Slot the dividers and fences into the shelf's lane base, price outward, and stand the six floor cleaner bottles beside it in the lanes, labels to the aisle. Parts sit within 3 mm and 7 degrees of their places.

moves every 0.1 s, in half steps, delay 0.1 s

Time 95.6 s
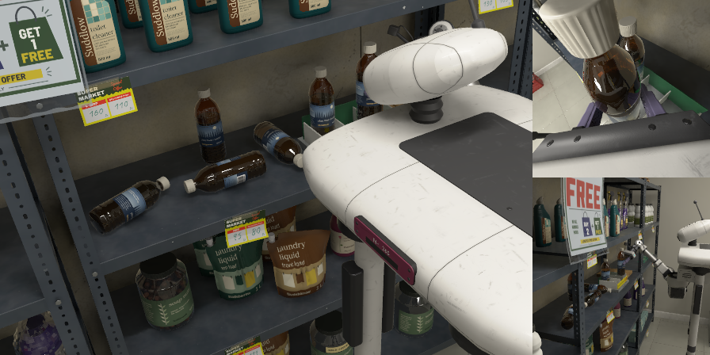C533 R547674618419558509510499599058e614695544

hold
hold
R500498498
hold
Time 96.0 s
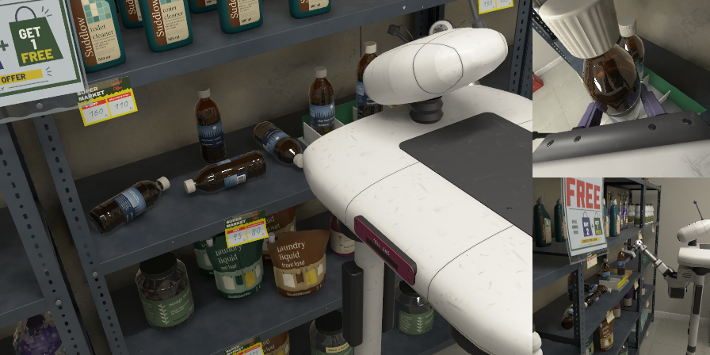C533 R547674618419558509510499599058e614695544

R498498504
R482494533500502502500
R464492566500502504500
R451494583
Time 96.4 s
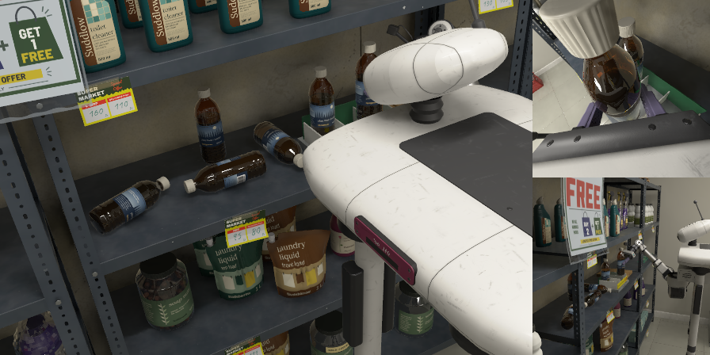C533 R545674622419557509511500599058e610693548

R451496583
R458496566502500498500
R468500544
R481522523500500498500
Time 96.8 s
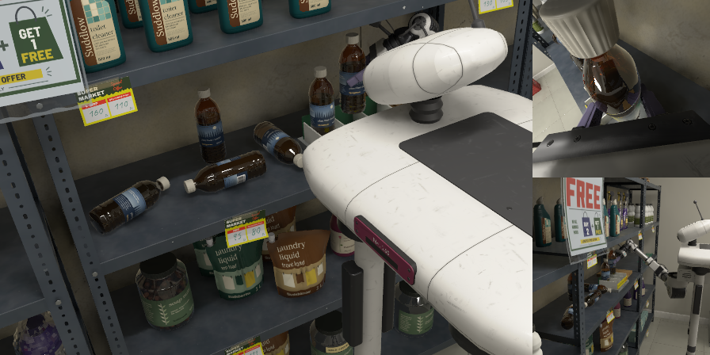C533 R536674637419558509510499599058e599687558

R491550510
R498574504
R500582500
R502568498
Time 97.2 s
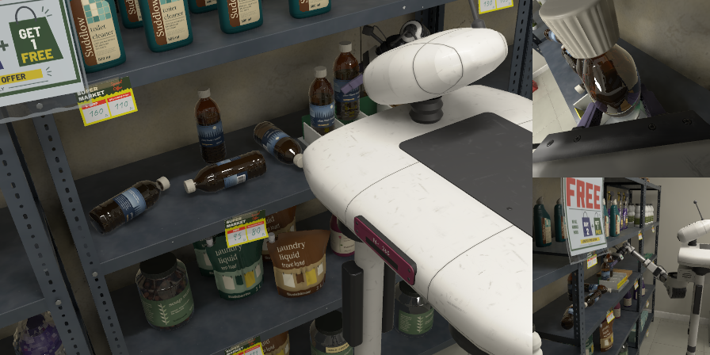C533 R534685640419558509510499599058e600696557

R502546498
R500522498
hold
R500504500
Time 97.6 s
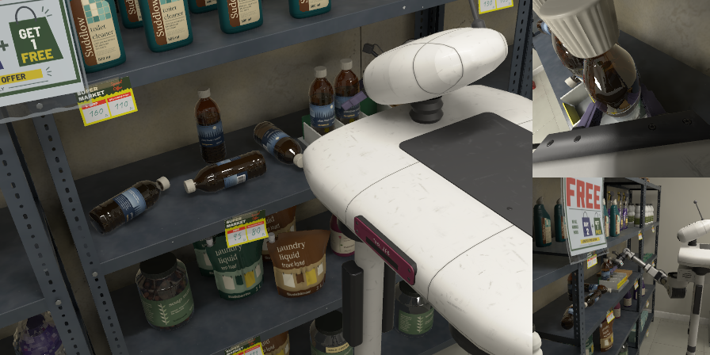C533 R534693639419558509510499599058e601700556

hold
R500498500500500500500
hold
hold
